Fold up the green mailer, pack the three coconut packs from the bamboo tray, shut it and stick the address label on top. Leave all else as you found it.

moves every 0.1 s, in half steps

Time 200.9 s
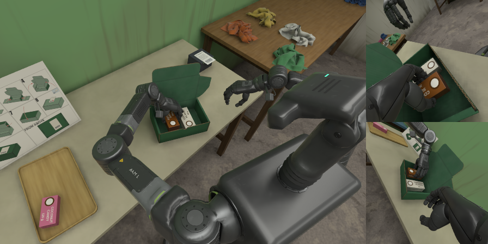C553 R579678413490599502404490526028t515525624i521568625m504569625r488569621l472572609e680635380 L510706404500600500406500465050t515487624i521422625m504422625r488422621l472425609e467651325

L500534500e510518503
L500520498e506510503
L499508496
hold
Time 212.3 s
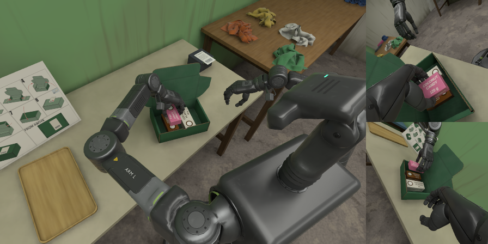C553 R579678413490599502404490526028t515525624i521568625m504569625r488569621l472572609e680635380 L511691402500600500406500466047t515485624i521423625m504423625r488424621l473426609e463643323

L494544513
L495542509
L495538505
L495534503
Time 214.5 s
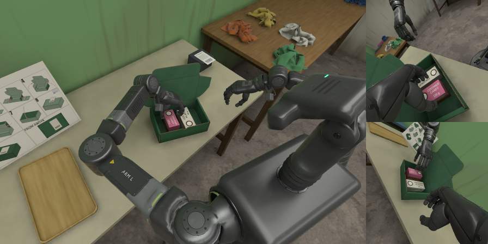C553 R579678413490599502404490526028t515525624i521568625m504569625r488569621l472572609e680635380 L510688398500600500406500466065t515493624i521413626m504414625r487413622l473411609e461643321

R497492508493508505500 L480482483497488491500t500497500i500500499m500503500r500503500l500501500
R493488519486514510500 L460466468492476483500t500491500i500506499m500509500r500508500l500507500
R491486523484516512500 L449462460491470478500t500488500i500511500m500512500r500512500l500510500
R491486523484516512500 L451462460491470478500t500489500i500513500m500512500r500512500l500510500
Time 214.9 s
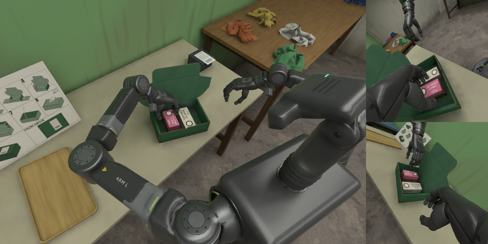C553 R578676416484599495407487534028t515525624i521568625m504569625r488569621l472572609e680635381 L504683393510599497412507453050t515486625i521419625m504422625r487421622l473418610e455643312

R492486525484518512500 L451462460491470480500t500490500i500512500m500505500r500505500l500510500
R492488523484518512500 L453462461491472480500t500497500i500505500m500505500r500505500l500503500
R492488523484516514500 L453462461489472480500t500497500i500503500r500504500l500503500e472488441
R492488523484516514500 L451462460489470480500m500501500l500502500
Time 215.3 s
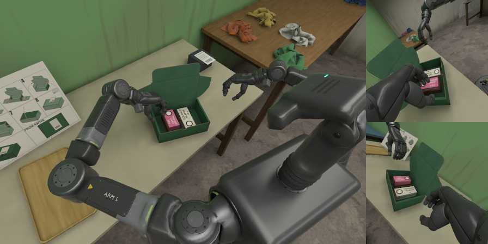C553 R576674421473595486414483548028t515525624i521568625m504569625r488569621l472572609e679636382 L494675385526596494427515434034t515478625i521430625m504430625r487429622l473426610e448642299

R492488523484518512500 L453462461491470480500t500493499i500504500m500501500
R491486523484518512500 L453464461491470478500t500499500i500501500
R492486523484516512500 L453466465491472478500t500495499i500503500m500503500
R492488523484516512500 L454468471491472480500t500502500i500499500m500501500
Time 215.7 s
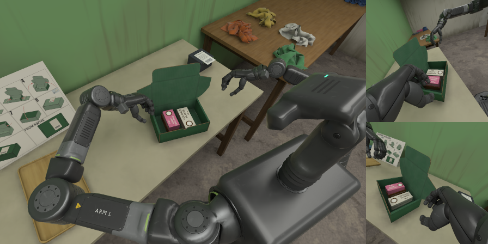C553 R573671427463590478422483560028t515525624i521568625m504569625r488569621l472572609e677637383 L485667377542591495446520418027t515474624i521432625m504431625r487431622l473428610e444640285

R492490523484518512500 L460474486491472480500
R494490523484518512500 L464480501491470480500
R494488523484516512500 L467488517491472480500
R492488523484516514500 L467492531491472480500e501498508
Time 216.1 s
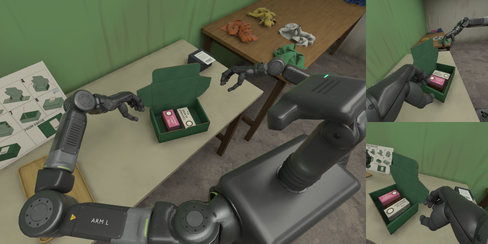C553 R572669432452583473432484572028t515525624i521568625m504569625r488569621l472572609e676638384 L477662377555583499468520407029t515475624i521431625m504432625r487431622l473428610e443640280

R492488523484518514500 L469498542491470480500e502498516
R492488523484518512500 L473500546491470480500e503500521
R492488523486518512500 L475500549491470480500
R493488521486516512500 L473500546491470480500
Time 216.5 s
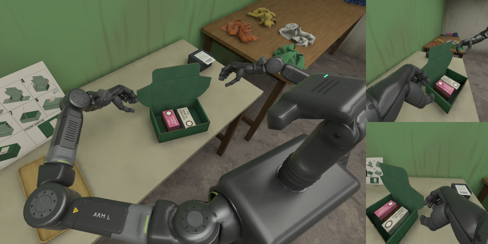C553 R569667437441575470444488582028t515525624i521568625m504569625r488569621l472572609e674639385 L471662388567574507492516402030t515475624i521431625m504431625r487431622l473428610e444640284

R495488521484516512500 L473500546493472481500
R495488521484518512500 L473500546493470481500
R493490521484518512500 L475500547491470480500
R492488523484516514500 L473500546491470480500
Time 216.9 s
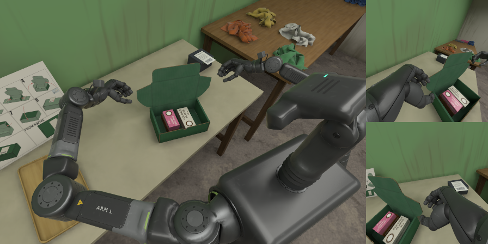C553 R567665442430565470455493589028t515525624i521568625m504569625r488569621l472572609e673640386 L465662399575564518516508402030t515475624i521431625m504431625r487431622l473428610e445641290

R493488521484516514500 L473498546492472483500
R493490519484516512500 L475500543492472483500
R494492511491510507500 L486500526496482489500e504492515
hold
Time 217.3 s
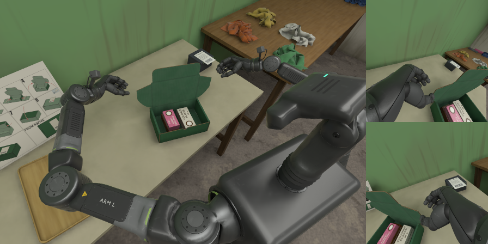C553 R565663447422556471465500594028t515525624i521568625m504569625r488569621l472572609e672641387 L461663408578556528534500406030t515475624i521431625m504431625r487431622l473428610e447641295

hold
L501498496500500500500
hold
hold
R503498496
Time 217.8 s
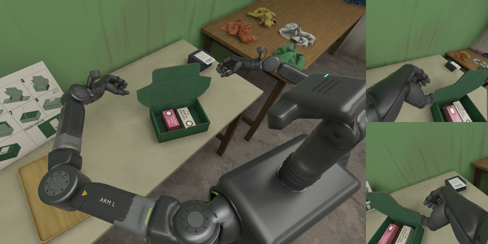C553 R565662447422556471465500594028t515525624i521568625m504569625r488569621l472572609e672641387 L461663408578556529534500406030t515475624i521431625m504431625r487431622l473428610e446640295

R503496496
hold
hold
hold
hold
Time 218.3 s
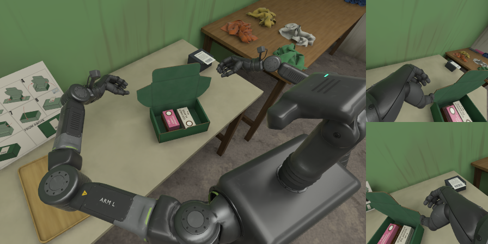C553 R566662447422556471465500594028t515525624i521568625m504569625r488569621l472572609e672641387 L461663408578556529534500406030t515475624i521431625m504431625r487431622l473428610e446640295

Le502512502
Le506526503
Le509532505
L500496498e511534508
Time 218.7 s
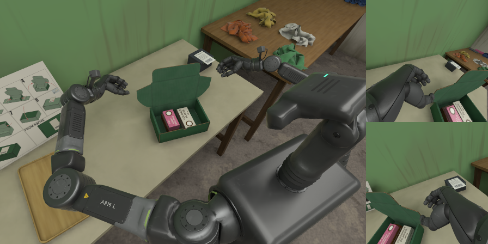C553 R566662447422556471465500594028t515525624i521568625m504569625r488569621l472572609e672641387 L461662408578556529534500406030t515475624i521431625m504431625r487431622l473428610e447645295

R501498496 Le511532508
Le511530508
hold
hold
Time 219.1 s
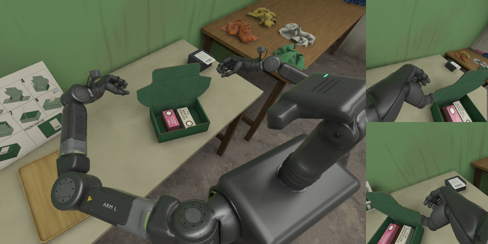C553 R566662447422556471465500594028t515525624i521568625m504569625r488569621l472572609e672641387 L461662408578556529534500406030t515475624i521431625m504431625r487431622l473428610e449650297

hold
R481510491 L519510505
R462522486500500502500 L536522514500500498500
R452530485497500504500e475510517 L546530519501500496500
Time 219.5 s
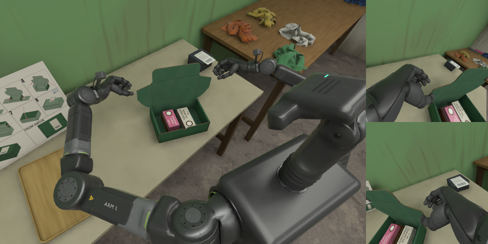C553 R561666445422555471465500594028t515525624i521568625m504569625r488569621l472572609e670642388 L466666410578555529534500406030t515475624i521431625m504431625r487431622l473428610e450652297

R454528485 L546528519503500496500
R454526483500500502500 L546528517
R458524484499500504500 L542524514500500498500
R475516490 L527514508500500498500
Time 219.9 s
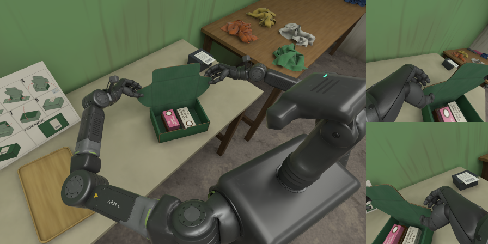C553 R551671442421553470465500594028t515525624i521568625m504569625r488569621l472572609e665644391 L475672415579554529534500406030t515475624i521431625m504431625r487431622l473428610e453656300

R493504495
hold
hold
hold
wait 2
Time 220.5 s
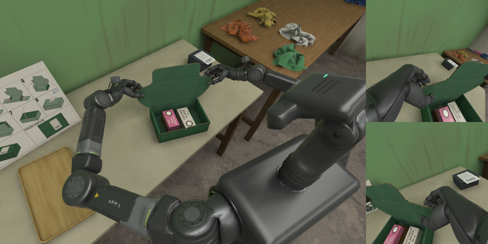C553 R551672442420553470465500594028t515525624i521568625m504569625r488569621l472572609e664645391 L475672415579553529534500406030t515475624i521431625m504431625r487431622l473428610e453656300

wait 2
Rt500503500i500496500m500496500r500495500l500495500 Lt500496500i500505500m500505500r500505500l500504500
L499498496
Ri500495500m500496500r500495500l500495500 Lt500496500i500505500m500505500r500505500l500504500
Rt500503500i500495500m500496500r500495500l500495500 Lt500497500i500505500m500505500r500505500l500505500
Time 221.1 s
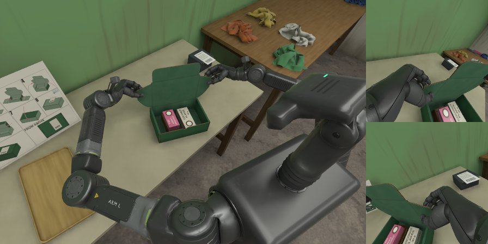C553 R551672442420553470465500594021t515528624i521564625m504564625r488564622l472566609e664645391 L475672414579554529534500406020t515471624i521437625m504437625r487436622l473433610e453656300

Ri500495500m500496500r500495500l500494500 Lt500497500i500505500m500505500r500505500l500505500
Rt500503500i500495500m500496500r500495500l500494500 Lt500497500i500505500m500505500r500505500l500506500
Rt500503500i500495500m500496500r500495500l501494500 Lt500496500i500505500m500505500r500506500l500506500
Rt500503501i500495500m500496501r500495500l501494500 Lt500496500i500505500m500505500r500506500l500506500
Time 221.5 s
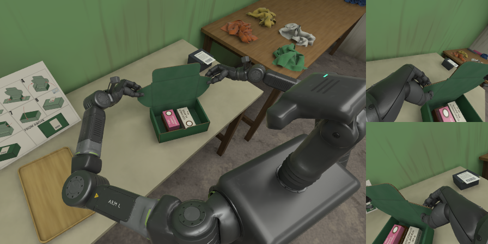C553 R551672442420553470465500594012t515531624i521557625m504559625r487557622l472558609e664645391 L475672414579553529534500406009t516467624i521443626m504444625r487443622l473440610e453657300

Rt500503501i500495500m500496501r500495500l500494500 Lt499496500i500506500m500505500r500506500l500506499
Rt500504500i500494500m500495500r500495500 Lt499496500i500506500m500505500r500505500l500506499
R498498498t500506500m500494500 Lt500496500l500504500
Rt500506500m500495500
